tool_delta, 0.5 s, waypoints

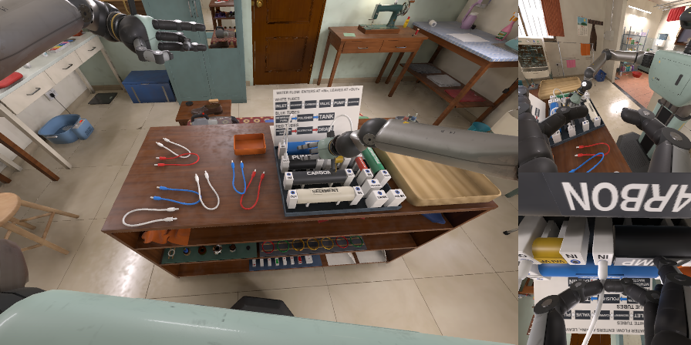R 252 548 571, -5 74 67, -99 6 -14, 0, tips 0 -12 128, 23 77 145, 0 6 129, -23 84 143. L -180 162 490, 90 17 -41, -41 -1 -91, 43, tips 0 31 129, 23 -102 129, 0 -29 131, -23 -102 129. Base. Head 6 50. Camera 1475, 0 77 64, 100 0 0

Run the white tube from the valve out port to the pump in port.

R504499505500502500499t500511495m500484492r500504497 L498496499500500500501t500501500i500501501m500499500r500500500 B500500500
